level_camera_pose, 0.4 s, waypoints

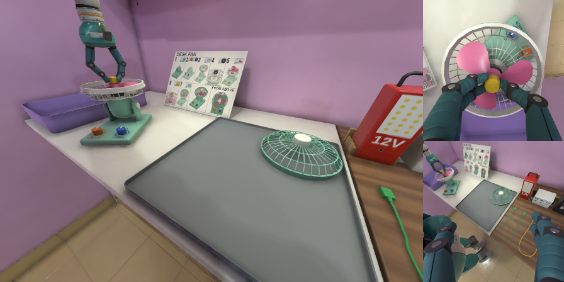R 275 -167 -85, -16 67 72, 99 11 12, 126, tips 0 -75 146, 12 74 147, -12 74 147. L -350 73 538, 0 100 1, -65 0 -76, 19, tips 0 18 146, 12 -16 147, -12 -19 147. Base. Head 46 32. Camera 259, 0 53 85, 100 0 0
R569458229484567572599511512126t500500500i500500500m500500500 L413518385500600501435500424019t500500500i500500500m500500500 B500500500 E500500

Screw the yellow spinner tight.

L412518385500600501403500475003t500492497i500505498m500506498
